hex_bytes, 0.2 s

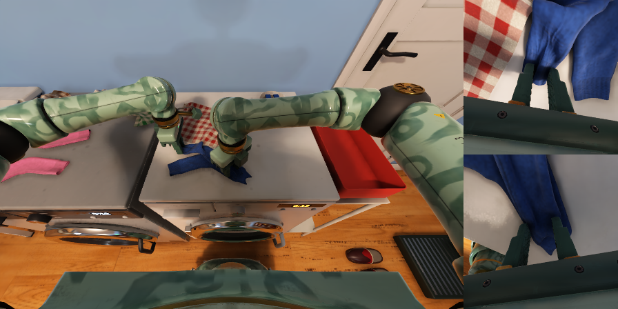R -1 421 246, -1 100 0, 70 1 72, 31. L -182 430 338, 1 100 -1, 3 -1 -100, 20. Base. Head 0 54. Camera 1295, 0 81 58, 100 0 0

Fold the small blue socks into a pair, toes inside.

80B80180A800800800B83800800800800800800D10800800800800800
